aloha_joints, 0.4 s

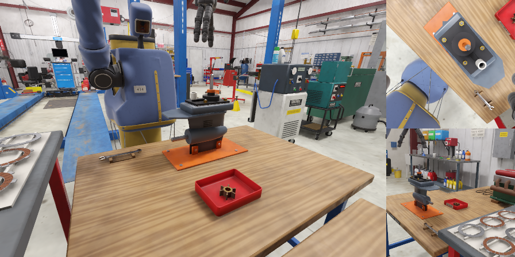R joints 154 7 -108 98 -71 62 -131, 536 140 484, 0 -1 -100, 68 -73 0, 152, tips 0 -92 177, 15 91 178, -15 91 178. Torso joints 443. Camera 1212 -310 384, -81 48 -33, 50 87 2
[2.693, 0.118, -1.881, 1.718, -1.237, 1.077, -2.286, 1.00, 0.000, -0.092, 0.177, 0.015, 0.091, 0.178, -0.015, 0.091, 0.178, 0.443]

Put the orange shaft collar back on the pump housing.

[2.699, 0.121, -1.876, 1.723, -1.242, 1.087, -2.284, 1.00, 0.000, -0.093, 0.176, 0.015, 0.091, 0.178, -0.015, 0.091, 0.178, 0.443]
